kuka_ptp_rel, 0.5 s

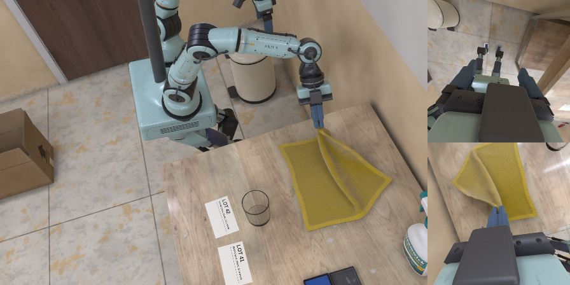R joints 26 8 6 85 -50 70 93, 314 -528 139, -7 -51 -86, -98 18 -3, 4. L joints -51 23 -6 86 -18 81 48, 292 -58 167, 0 0 -100, 0 -100 0, 94. Torso joints 278. Camera 19 -1342 1267, -2 61 -79, 95 -23 -19

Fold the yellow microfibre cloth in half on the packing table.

R: PTP_REL {A1 4.06, A2 -4.48, A3 -4.46, A4 17.45, A5 2.50, A6 -11.06, A7 8.68}
R: GRIP(2.5)
L: PTP_REL {A1 0.02, A2 0.04, A3 0.00, A4 -0.05, A5 0.01, A6 0.01, A7 -0.04}
